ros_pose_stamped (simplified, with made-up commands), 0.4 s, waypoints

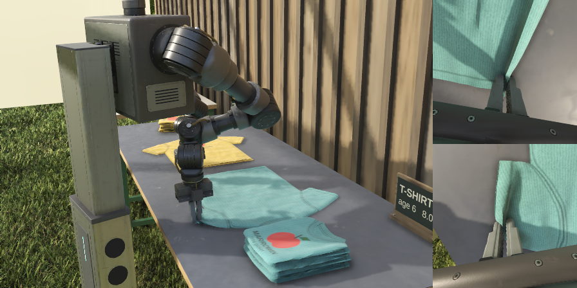R 155 -109 14, 4 -1 -100, 97 -24 4, 7. L 327 209 14, 5 -2 -100, -97 25 -6, 7. Base. Camera -521 -1296 673, 52 81 -29, 84 -55 -3
right_pose: {position: {x: 0.1555, y: -0.1092, z: 0.0144}, orientation: {x: 0.788, y: 0.615, z: 0.012, w: 0.017}}
right_gripper: {position: 0.0073}
left_pose: {position: {x: 0.3269, y: 0.2093, z: 0.0138}, orientation: {x: -0.612, y: 0.790, z: -0.024, w: 0.016}}
left_gripper: {position: 0.0071}
base: {forward: 0.0000, left: 0.0000, turn_left: 0.000}

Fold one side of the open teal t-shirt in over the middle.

right_pose: {position: {x: 0.1610, y: -0.1102, z: 0.0111}, orientation: {x: 0.788, y: 0.615, z: 0.011, w: 0.022}}
right_gripper: {position: 0.0043}
left_pose: {position: {x: 0.3316, y: 0.2094, z: 0.0118}, orientation: {x: -0.612, y: 0.790, z: -0.024, w: 0.016}}
left_gripper: {position: 0.0041}
base: {forward: 0.0000, left: 0.0000, turn_left: 0.001}
